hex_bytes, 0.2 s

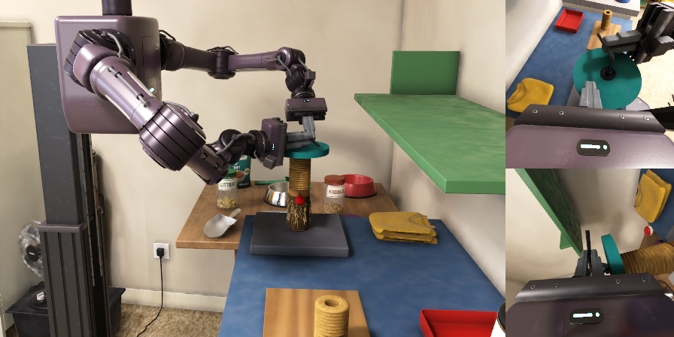R 136 264 1257, 91 -1 42, -8 98 19, 6. L 158 279 1355, 10 65 -75, -99 2 -12, 0. Base. Camera 556, 0 26 96, 100 0 0

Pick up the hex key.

80D8018167F47CC7F1FFE800800800800800800FFF800800800
